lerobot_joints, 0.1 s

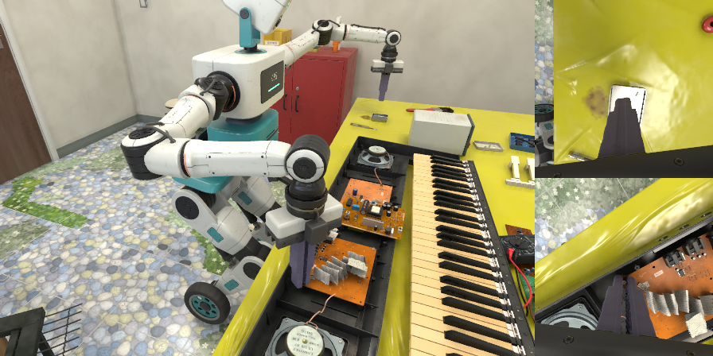R joints 63 83 -55 90 -93 97 -133, 404 -536 37, 0 0 -100, 66 75 1, 6. L joints -46 119 30 58 117 -85 90, 459 602 92, 0 0 -100, 97 26 0, 0. Torso joints 197. Base. Camera 506 -974 516, -32 81 -50, 93 36 0
{"right_j1.pos": 62.9, "right_j2.pos": 82.7, "right_j3.pos": -55.4, "right_j4.pos": 89.6, "right_j5.pos": -93.2, "right_j6.pos": 97.4, "right_j7.pos": -133.3, "right_grip.pos": 5, "left_j1.pos": -45.8, "left_j2.pos": 118.7, "left_j3.pos": 30.0, "left_j4.pos": 58.4, "left_j5.pos": 116.9, "left_j6.pos": -84.9, "left_j7.pos": 90.2, "left_grip.pos": 0, "t1.pos": 197.3, "forward.pos": 0.0, "left.pos": 0.0, "turn_left.pos": 0.0}

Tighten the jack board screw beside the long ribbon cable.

{"right_j1.pos": 62.1, "right_j2.pos": 82.9, "right_j3.pos": -54.6, "right_j4.pos": 89.7, "right_j5.pos": -93.2, "right_j6.pos": 97.3, "right_j7.pos": -107.9, "right_grip.pos": 5, "left_j1.pos": -45.8, "left_j2.pos": 118.7, "left_j3.pos": 30.0, "left_j4.pos": 58.4, "left_j5.pos": 116.9, "left_j6.pos": -84.9, "left_j7.pos": 90.2, "left_grip.pos": 0, "t1.pos": 197.3, "forward.pos": 0.0, "left.pos": 0.0, "turn_left.pos": 0.0}
